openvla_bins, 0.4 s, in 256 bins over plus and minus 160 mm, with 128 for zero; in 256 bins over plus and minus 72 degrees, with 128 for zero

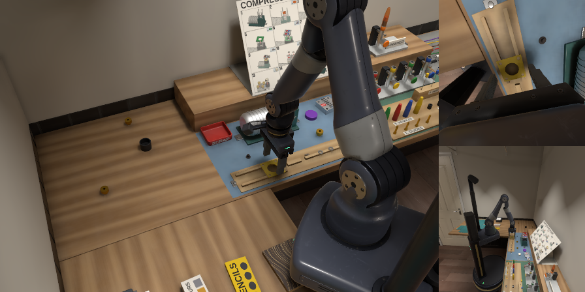R 158 43 1259, -1 70 71, -40 -65 64, 70. Base. Camera 964, 1 -71 -71

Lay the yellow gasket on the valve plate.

128 131 132 128 128 128 162 128 128 128
